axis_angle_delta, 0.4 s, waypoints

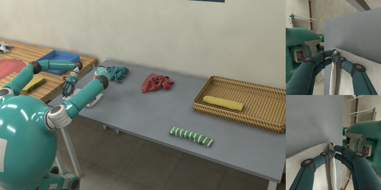R 458 -98 36, -77 2 -64, -64 -1 77, 0, tips 0 -7 143, 12 9 146, -12 9 146. L 457 112 35, -76 0 -64, 64 1 -76, 0, tips 0 6 143, 12 -10 146, -12 -10 146. Base. Camera -699 -1317 1153, 69 46 -56, 49 -86 -10

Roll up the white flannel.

right position: 1.2 0.0 -0.3; rotation: -0.05 -1.00 0.02 0.5; thumb: 0.0 0.6 -0.2; index: 0.0 -0.7 -0.3; middle: 0.0 -0.7 -0.3
left position: 1.2 0.0 -0.3; rotation: -0.03 -1.00 0.05 0.5; thumb: 0.0 -0.6 -0.3; index: 0.0 0.7 -0.3; middle: 0.0 0.7 -0.3
base: 0.0 0.0 0.0
